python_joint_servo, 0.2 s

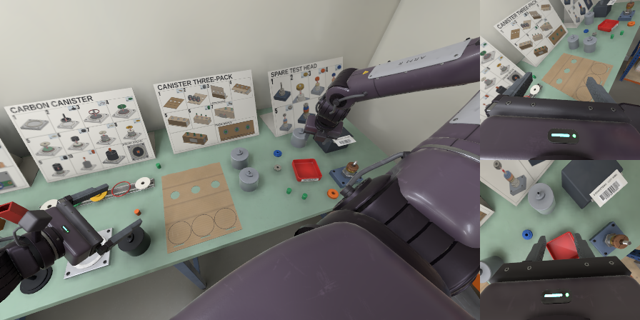R joints 7 120 -42 110 -41 -5 -19, 360 -604 150, 22 -33 -92, -84 -55 0, 56. L joints 27 61 -35 127 -41 -1 -137, 455 49 238, 37 -81 -45, -91 -22 -34, 110. Torso joints 825. Base. Camera 115 -49 653, 51 -40 -76, -61 -79 0
right.servo_j([0.129, 2.089, -0.731, 1.919, -0.724, -0.082, -0.331])
right.gripper.move(0.056)
left.servo_j([0.471, 1.073, -0.603, 2.223, -0.723, -0.017, -2.395])
left.gripper.move(0.110)
torso.move(0.825)
base.move(0.000, 0.000, 0.000)

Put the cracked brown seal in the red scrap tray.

right.servo_j([0.211, 2.174, -0.922, 1.954, -0.640, -0.060, -0.285])
left.servo_j([0.473, 1.071, -0.604, 2.221, -0.724, -0.017, -2.395])
